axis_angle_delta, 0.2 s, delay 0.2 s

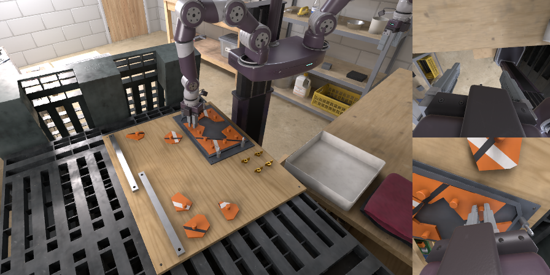R 36 -482 943, 0 0 -100, -83 -55 0, 15. L 219 508 1206, 0 0 -100, 0 -100 0, 94. Base. Camera 918 -840 1672, -68 33 -65, 45 89 -1

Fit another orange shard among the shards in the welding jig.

right position: 0.0 -0.1 -0.1; rotation: 0.86 0.48 0.16 0.1; gripper: 3.0
left position: 0.0 0.0 0.0; rotation: -0.42 -0.91 -0.01 0.1
base: 0.0 0.0 0.0
